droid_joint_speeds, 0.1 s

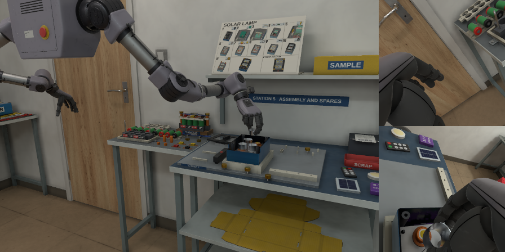R joints 18 33 66 -1 -97 114, 412 -644 142, 11 -1 -99, -59 -80 -6, 30, tips 15 23 124, 22 67 125, 5 68 126, -12 43 56, -28 40 51. L joints -53 51 136 0 -46 51, 274 360 178, 0 0 -100, -100 0 0, 96, tips 15 12 123, 26 -105 124, 5 -106 125, -16 -106 122, -40 -102 103. Torso joints 569. Base. Camera -752 -979 451, 85 47 -23, 48 -88 -3

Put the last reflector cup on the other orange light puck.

[0.66, -0.14, -1.07, -0.29, 0.01, 0.35, 0.84, 0.000, 0.000, 0.000, 0.000, 0.000, 0.000, 0.000, 0.000, 0.000, 0.000, 0.000, 0.000, 0.000, 0.000, 0.000, -0.02, 0.06, -0.01, -0.03, 0.02, 0.08, 0.00, 0.000, 0.000, 0.000, 0.000, 0.000, 0.000, 0.000, 0.000, 0.000, 0.000, 0.000, 0.000, 0.000, 0.000, 0.000, 0.000, 0.000, 0.000, 0.00]
